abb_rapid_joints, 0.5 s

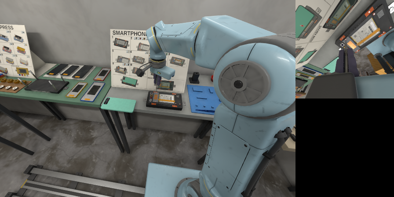R joints -25 12 5 93 -28 90 37, 450 214 101, 1 -1 -100, -54 -84 1, 7. Torso joints 257. Base. Head 8 46. Camera 20 196 425, 69 10 -72, 14 -99 0
MoveAbsJ [-25.3,11.9,4.5,92.7,-28.2,89.7,36.7], vmax, fine, tool0;
g_MoveTo 7.0;
Set_torso [256.7];
Set_base [0.0,0.0,0.0];
Set_head [8.1,46.0];

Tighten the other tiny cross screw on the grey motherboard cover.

MoveAbsJ [-21.3,11.8,9.7,93.5,-28.8,88.7,-3.8], vmax, fine, tool0;
g_MoveTo 0.5;
Set_base [0.0,-0.1,0.0];
